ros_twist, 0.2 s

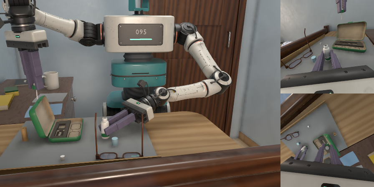R 486 -377 204, -7 5 -100, -60 -80 0, 22. L 495 -167 43, 49 -83 -26, -86 -51 0, 26. Base. Camera 1250 -148 401, -95 13 -29, 13 99 0

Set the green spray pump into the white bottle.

right_twist: {linear: {x: 0.013, y: 0.235, z: -0.001}, angular: {x: -0.02, y: -0.01, z: 1.05}}
right_gripper: {position: 0.019}
left_twist: {linear: {x: 0.000, y: 0.000, z: 0.000}, angular: {x: 0.00, y: 0.00, z: 0.00}}
left_gripper: {position: 0.022}
cmd_vel: {linear: {x: 0.000, y: 0.000}, angular: {z: 0.00}}
